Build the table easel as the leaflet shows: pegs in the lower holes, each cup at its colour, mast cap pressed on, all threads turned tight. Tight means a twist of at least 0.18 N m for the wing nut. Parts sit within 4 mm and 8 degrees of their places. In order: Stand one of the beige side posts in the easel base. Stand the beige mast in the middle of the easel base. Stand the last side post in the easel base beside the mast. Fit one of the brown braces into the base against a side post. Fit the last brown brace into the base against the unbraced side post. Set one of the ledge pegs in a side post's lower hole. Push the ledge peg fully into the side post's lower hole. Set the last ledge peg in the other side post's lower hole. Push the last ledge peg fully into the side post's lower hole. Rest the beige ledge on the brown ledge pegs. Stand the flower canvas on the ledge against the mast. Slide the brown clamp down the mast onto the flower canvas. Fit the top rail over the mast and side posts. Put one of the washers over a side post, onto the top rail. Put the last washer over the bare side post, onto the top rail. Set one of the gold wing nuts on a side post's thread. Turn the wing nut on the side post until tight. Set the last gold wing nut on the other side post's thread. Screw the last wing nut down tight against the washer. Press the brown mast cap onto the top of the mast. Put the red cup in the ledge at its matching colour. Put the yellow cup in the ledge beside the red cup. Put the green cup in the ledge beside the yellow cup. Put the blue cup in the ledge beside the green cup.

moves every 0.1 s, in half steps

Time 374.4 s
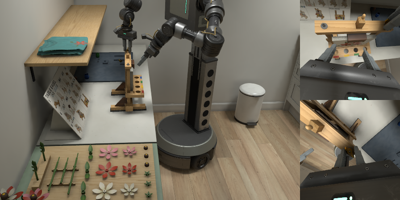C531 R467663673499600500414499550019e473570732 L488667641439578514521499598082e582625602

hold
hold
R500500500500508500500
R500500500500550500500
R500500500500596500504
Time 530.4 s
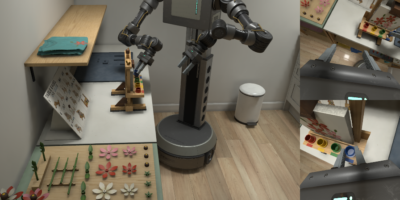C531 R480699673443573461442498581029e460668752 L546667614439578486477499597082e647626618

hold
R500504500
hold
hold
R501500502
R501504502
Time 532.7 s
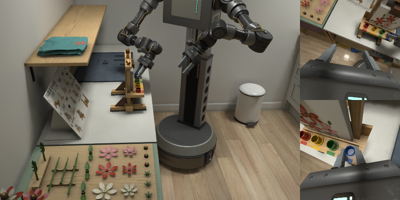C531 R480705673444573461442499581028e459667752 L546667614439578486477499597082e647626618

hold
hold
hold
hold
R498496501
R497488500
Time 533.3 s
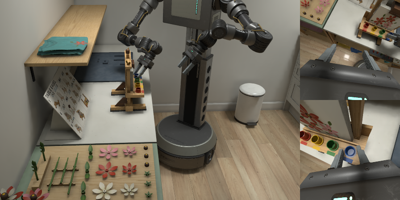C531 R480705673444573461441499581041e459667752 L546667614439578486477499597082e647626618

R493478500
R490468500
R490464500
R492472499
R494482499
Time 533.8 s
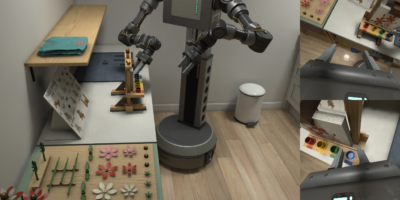C531 R478697673444573461441499581041e460669754 L546667614439578486477499597082e647626618

hold
R500498500
hold
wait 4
R505498494498498501495
R517492482495490504500
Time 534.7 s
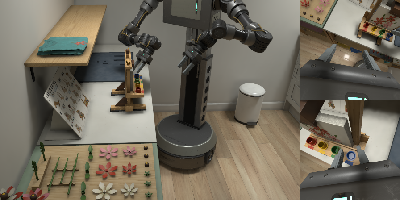C531 R479697672444572459440499580037e460668753 L546667614439578486477499597082e647626618

R535484463489480506500
R560474440484468509495
R578466421480460513500
R587462413475456514495
R581458415478452517500
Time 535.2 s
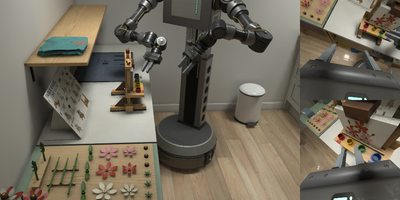C531 R496689654455557431418503556026e456655733 L546667614439578486477499597082e647626618

R559452425486452521495
R524448442497458522500
R485446464508466527495
R463448481512472529500
R460460493511480522496
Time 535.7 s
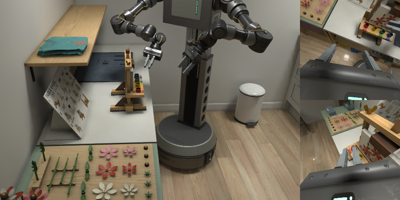C531 R497675642468549419405482527011e451635721 L546667614439578486477499597082e647626618

R469474496508488514500
R483488498
hold
hold
R501500502
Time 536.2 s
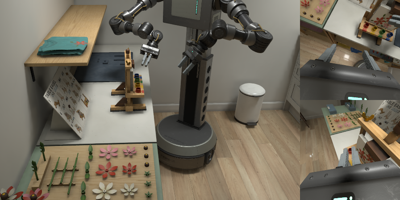C531 R494673642468551420405477523012e449638725 L546668614439578486477499597082e647626618

R495498504500502503500
R488490507502502509500
R477482513502502516500
R460472520501502527500
R456466521500502530500
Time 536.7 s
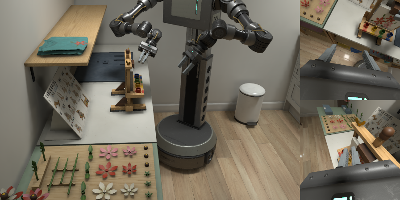C531 R489670644462547421409466523012e449642729 L546667614439578486477499597082e647626618

R465472517501502524500
R473484511501502514500e490498510
R478492504500502507500e485484504
R480496500e481480502
R479500499e484480502
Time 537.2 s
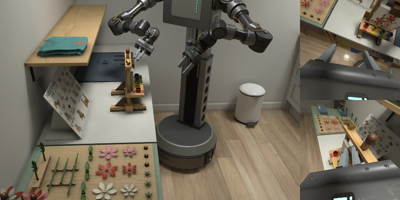C531 R481665647455543422414454524012e446641731 L546668614439578486477499597082e648626618

R480500497e486480501
R486500498e490484500
R490500500e491492502
R490500500e493490500
R490500500e492486499
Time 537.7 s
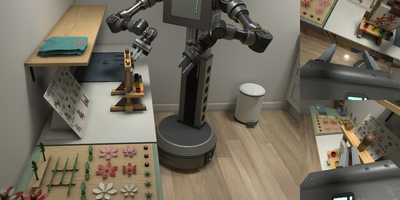C531 R478665646455543421414455524011e443637732 L546667614439578486477499597082e648626618

R487500500e489482498
R484500499e489480498
R484500499e489484498
R489500498e492488499
Re494494499
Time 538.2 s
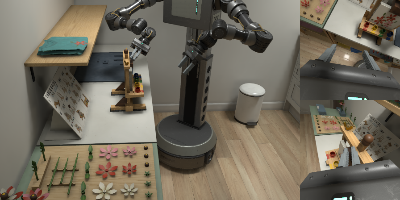C531 R476665646456543421414455524011e441632732 L546667614439578486477499597082e648626618

R492502499e499494498
Re500498497
R494502499
R497502500
R500502500
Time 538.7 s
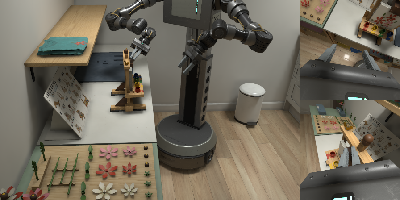C531 R476665646455543421414455524011e441633732 L546667614439578486477499597082e648626618

R503502500
R506500501
R507500502
R511500502
R517500502
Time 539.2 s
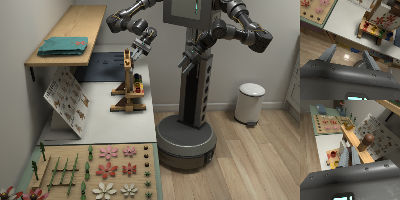C531 R478666646455543422414455524012e443637732 L546667614439578486477499597082e647626618

R528500504500500500540
R546496511500500500540
R560492520500500500540
R565486529498500501530
R559484531
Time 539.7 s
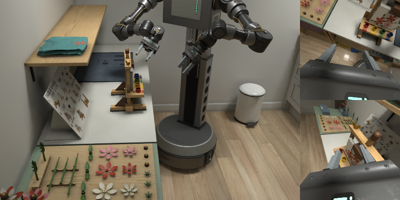C531 R491664651455543421414454524060e453650732 L546667614439578486477499597082e647625618

R541488524
R524494515
R509498506
hold
hold
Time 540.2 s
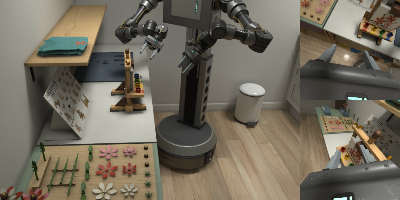C531 R496662654455542421414454524060e458655732 L546667614439578486477499597082e648625618

R510498503500496500520
R522500503500490500500
R545500503500480500500
R564500502500472500500
R581500504500466500500
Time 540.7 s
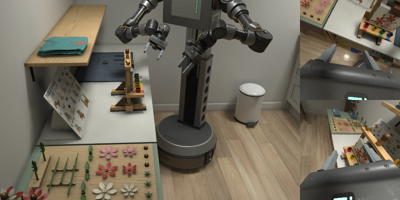C531 R506662654468542415412454511080e458654730 L546667614439578486477499597082e648626618

R584500504502464499500
R569500505502470499500
R544500505500480500500
R520500503
R506500501
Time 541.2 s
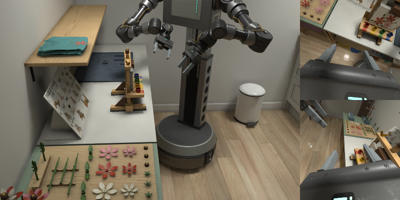C531 R519662655484542411411454494080e460652726 L546667614439578486477499597082e648625618

hold
hold
hold
hold
hold
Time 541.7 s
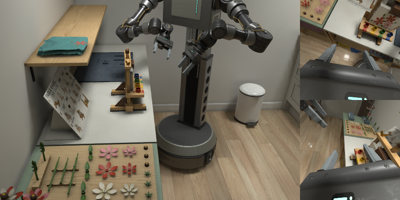C531 R519662655484542411411454494080e460652726 L546667614439578486477499597082e648625618

hold
hold
hold
hold
hold
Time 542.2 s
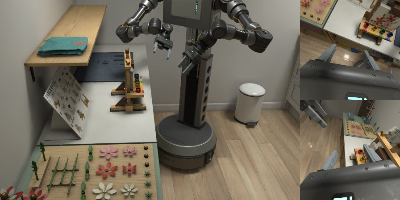C531 R519662655484542411411454494080e460652726 L546667614439578486477499597082e648625618

done
